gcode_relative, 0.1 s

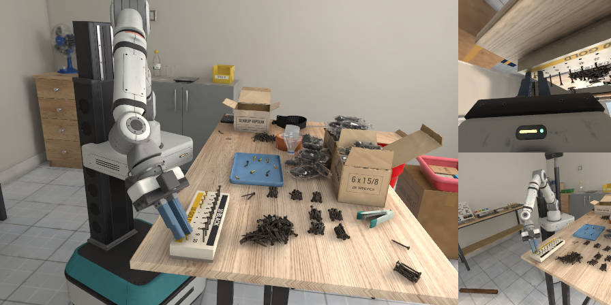R 603 -427 46, 66 -6 -75, 10 100 0, 12. Base. Camera 969 -876 412, -48 81 -33, 85 52 4

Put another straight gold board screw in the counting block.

G91 G1 X-0.8 Y0.4 Z1.7 A0.4 B0.3 C-0.4 S17.4
